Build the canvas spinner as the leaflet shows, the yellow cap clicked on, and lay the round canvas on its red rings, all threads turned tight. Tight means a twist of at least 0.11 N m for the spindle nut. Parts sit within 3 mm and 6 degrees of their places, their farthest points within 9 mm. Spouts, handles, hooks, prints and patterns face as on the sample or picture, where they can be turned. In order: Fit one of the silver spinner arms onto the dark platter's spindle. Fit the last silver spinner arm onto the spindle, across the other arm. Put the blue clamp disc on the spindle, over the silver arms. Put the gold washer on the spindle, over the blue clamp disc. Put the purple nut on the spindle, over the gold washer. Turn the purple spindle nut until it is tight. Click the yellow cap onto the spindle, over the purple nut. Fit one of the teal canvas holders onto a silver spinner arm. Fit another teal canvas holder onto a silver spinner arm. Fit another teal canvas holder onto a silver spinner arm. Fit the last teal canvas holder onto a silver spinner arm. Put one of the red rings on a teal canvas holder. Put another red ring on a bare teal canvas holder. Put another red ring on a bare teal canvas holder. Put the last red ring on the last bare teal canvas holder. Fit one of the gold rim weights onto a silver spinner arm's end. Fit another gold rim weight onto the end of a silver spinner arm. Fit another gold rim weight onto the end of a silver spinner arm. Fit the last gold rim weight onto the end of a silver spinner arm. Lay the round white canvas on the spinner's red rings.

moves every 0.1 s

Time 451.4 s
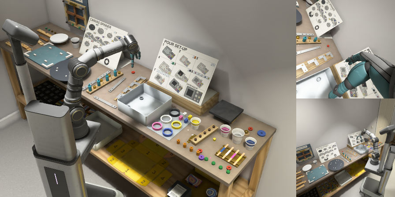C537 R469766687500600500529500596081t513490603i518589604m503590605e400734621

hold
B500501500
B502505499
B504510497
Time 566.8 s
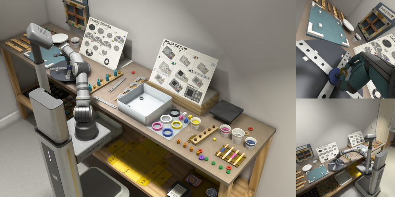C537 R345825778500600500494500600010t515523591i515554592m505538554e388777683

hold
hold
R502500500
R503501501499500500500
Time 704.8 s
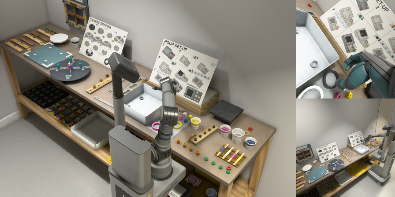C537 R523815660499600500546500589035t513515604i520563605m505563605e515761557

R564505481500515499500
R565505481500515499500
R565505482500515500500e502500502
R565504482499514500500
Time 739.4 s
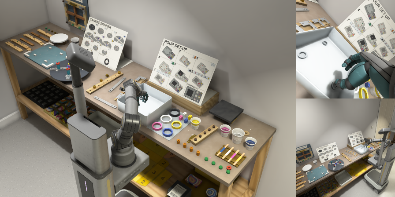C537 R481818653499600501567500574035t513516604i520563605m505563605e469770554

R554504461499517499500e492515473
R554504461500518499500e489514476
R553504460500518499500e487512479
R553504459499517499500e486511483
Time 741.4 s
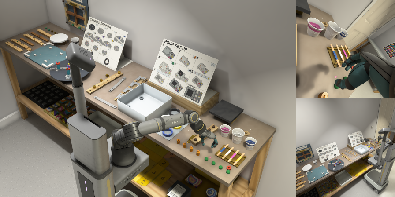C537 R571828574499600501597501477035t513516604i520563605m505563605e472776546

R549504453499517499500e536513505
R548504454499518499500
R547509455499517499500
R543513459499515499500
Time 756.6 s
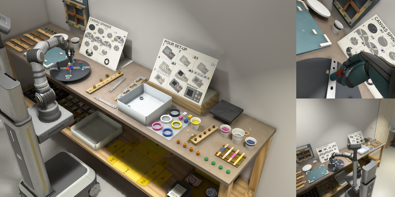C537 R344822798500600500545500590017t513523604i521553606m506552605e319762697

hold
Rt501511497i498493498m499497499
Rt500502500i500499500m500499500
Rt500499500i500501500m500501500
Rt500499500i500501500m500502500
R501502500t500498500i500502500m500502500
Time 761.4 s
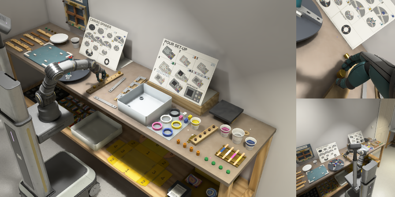C537 R405840750500600500551500586031t512517604i520561605m506561605e354768663

hold
Rt500502500i500498500m500497500
Rt500505500i500496500m500495500
Rm500495500
Rt500504500i500496500m500495500
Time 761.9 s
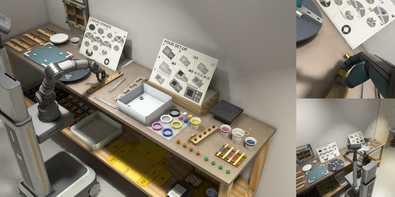C537 R405840750500600500551500586024t512521604i520558605m506557605e354768663

Rt500504500i500496500m500495500
Rt500504500i500496500m500495500
Rt500504500i500496500m500495500
Rt500504500i500496500m500495500
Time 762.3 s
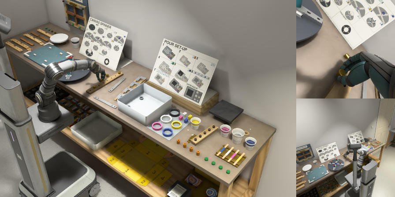C537 R405840750500600500551500586015t513525605i520553605m506552606e354768663

Rt500501500i500501500m500499500
Rt501506498i500498499m500497498
Rt501511496i499496498m499495497
Rt501514496i499494498m499494497
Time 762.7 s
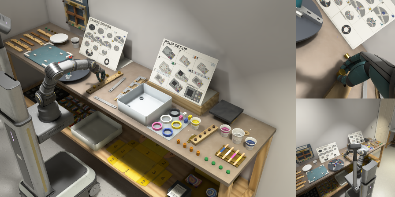C537 R405840750500600500551500586013t513526604i520553605m505551605e354768663

Rt501512496
Ri499493498m500494497
hold
hold
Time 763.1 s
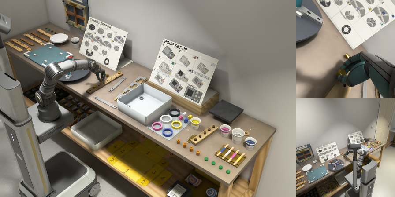C537 R405840750500600500551500586012t513527604i520553605m505551605e354768663

R499485501
R495470502500499500500
R481460506500496500500
R466459510500493500500
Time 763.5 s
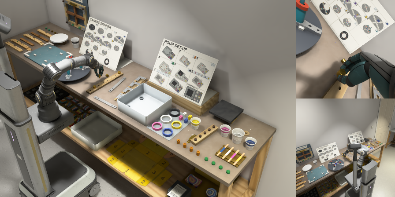C537 R400830751500600500549500587012t513527604i520553605m505550605e351767662

R452466514500491500500e489500489
R445474516500490500500e492501490
R441480518500489501500
R440483518500488501500
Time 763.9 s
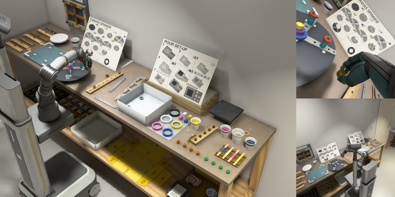C537 R383821756501600500539500592012t513527604i520553605m505550605e348767658

R440485518500488501500
R439486518500488501500
R439486518500488501500e500498507
R439485518500489500500e501497510
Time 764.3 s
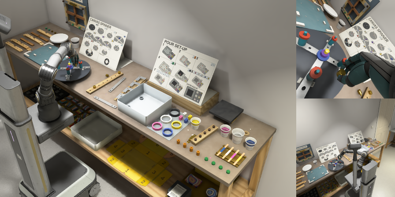C537 R358815763500600500523500597012t513527604i520553605m505550605e346766659

R440484518500489500500t500512497m500494498
R440485518500488501500
R440486518500488501500
R440488518500488501500
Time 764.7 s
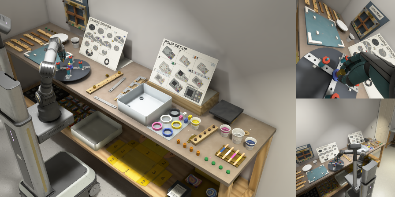C537 R335809769501600500508500600012t513527604i520553605m505551605e345764664

R441497518500489500500
R444510517500489500500
R455528514500491501500
R469541510500494501500e491496517
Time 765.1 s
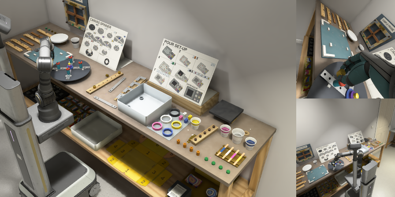C537 R315815775501600499495501600012t512527604i520553605m505551605e339761673

R484541505500497501500
R494532502
R499518500
hold
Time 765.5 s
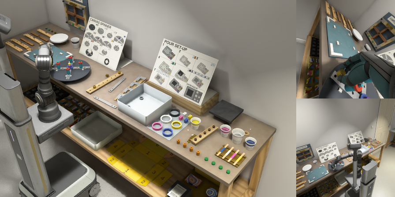C537 R312825776500600499494501600012t512527604i520553605m505551605e337760676

hold
hold
R501503499501500500500
R501506499
R502507500
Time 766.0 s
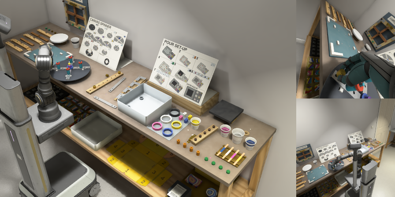C537 R312827775500600500494500600012t512527604i520553605m505551605e337760676

R503506501
R502506501
R501506500
R501508500
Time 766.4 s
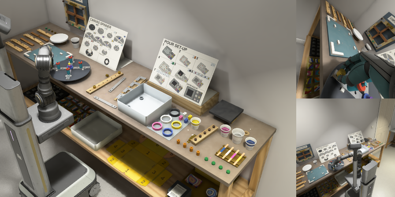C537 R313828776500600500494500600012t512527604i520553605m505550605e336760677

R502509500
R502507500
R502505500t501512496m500498499
hold
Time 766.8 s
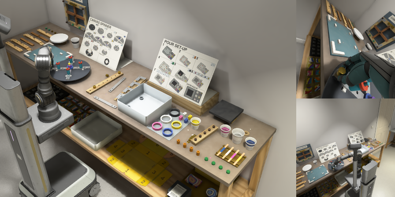C537 R313830776500600500494500600011t512527604i520553605m505547604e336760677

hold
hold
R502496500
R502489500
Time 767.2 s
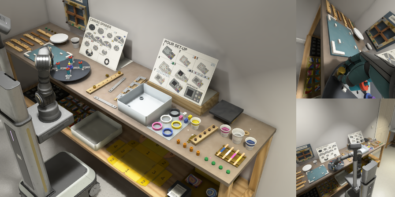C537 R313830775500600500494500600010t512527604i520553605m505547604e336760677

R501484501
R501484500
R501489500t503512497i498491498m500499500
hold
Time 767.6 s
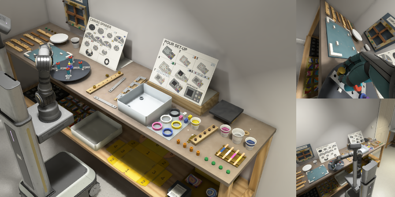C537 R313825776500600500494500600010t511528604i520554605m505547604e337760676

hold
hold
hold
R502501500500500505500
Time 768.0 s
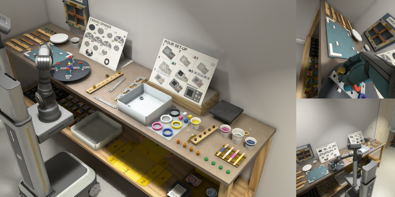C537 R313824776500600500494500600010t512529604i520554606m505548604e337760676

R503502500500500510500
R505504500500500516500t503512496i499488496m500497499
R505505500500500519500
R506505500500500520500
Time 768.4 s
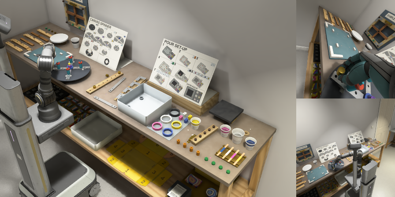C537 R313826776484599500494499600009t512529604i521554606m505547604e341761675

R505505500500500519500
R504504500499500516500
R503503500499500511500
R502501500500500506500
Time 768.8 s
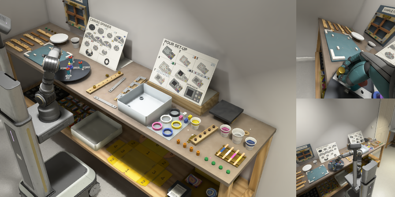C537 R314827776464593499494499600009t512529604i521554606m505547604e348763676

hold
R501500500
hold
Rt504512496i497488496m500499500
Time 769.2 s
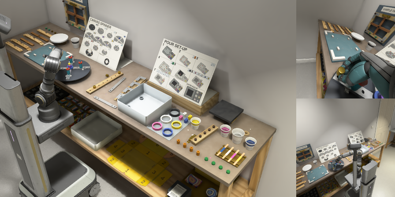C537 R314827776462592499494498600009t512529604i521554606m505547604e349764676

hold
R501503499
R501505498499500500500
R501506499
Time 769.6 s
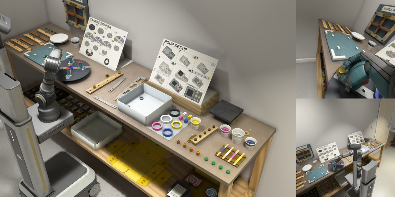C537 R314828775462592499494499600009t513528604i520554606m505547604e349764676

R501506501
R501506502e504501504
R501506501
R501506500
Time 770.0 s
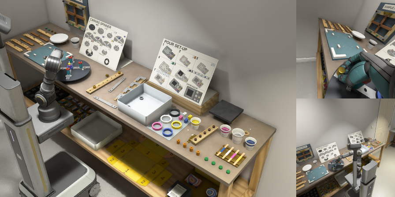C537 R314831776462592498494499600009t513528604i520554606m505546604e350764677

R501506499
Rt502513496m500501502
R501505499
hold
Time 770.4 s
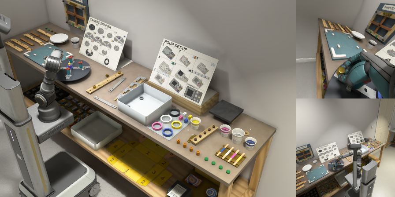C537 R314831776462592499494499600009t513528604i520553606m506546604e350764677

hold
Rt502510497i499491497m500501502
Rt501504499i500497499m500500501
Rt500499500i500501500m500501500
Rt500499500i500502500m500502500
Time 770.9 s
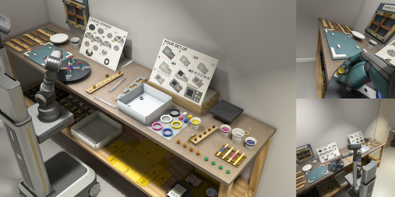C537 R314831776462592499494499600011t513527605i520554606m506546603e350764678

Rt500499500i499502500m500503501
R501504499t500498500i500502500m500504502
Rt500494500i500505500m500510502
Ri500503500m500514503
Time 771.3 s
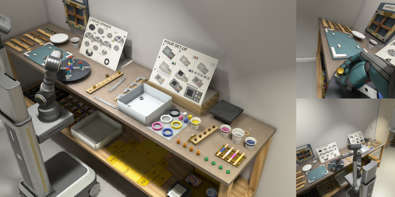C537 R314832776462592499494499600016t513524605i520558606m506547602e350764678

Ri500501500m500516504
Rm499517505
Rm499516505
Rm499516505
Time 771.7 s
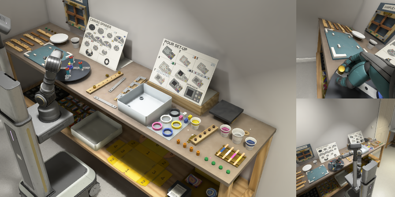C537 R314831775462592499494499600025t513520605i520561606m505555602e350764678

Ri500497499m499516505
Rm499516506
Ri500496499
Rm500516506
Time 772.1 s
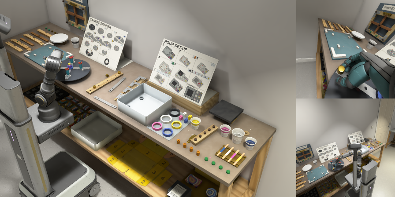C537 R314831776462592499494499600026t513520605i520561606m505557603e350764677

Ri500495499
R500503500m500516506
R500490500i499495499m500517506
R502475499i499494499
